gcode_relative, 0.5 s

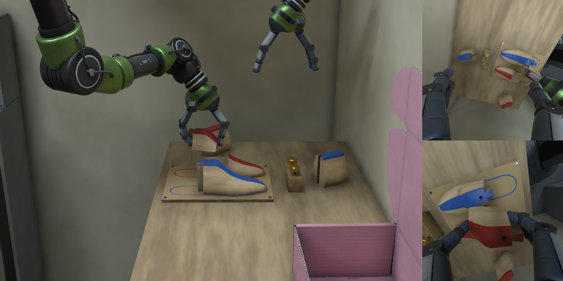R 465 65 137, 0 1 -100, -92 39 1, 66, tips 0 -45 145, 12 31 146, -12 46 146. L 670 8 339, -1 0 -100, -100 0 1, 126, tips 0 75 145, 12 -74 147, -12 -74 147. Base. Camera 230 -1403 669, 16 93 -34, 98 -18 -2

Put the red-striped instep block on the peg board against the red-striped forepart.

T1 G91 G1 X8.9 Y42.2 Z-46.4 A0.1 B0.1 C7.0 S51.3
T2 G91 G1 X0.1 Y0.3 Z0.0
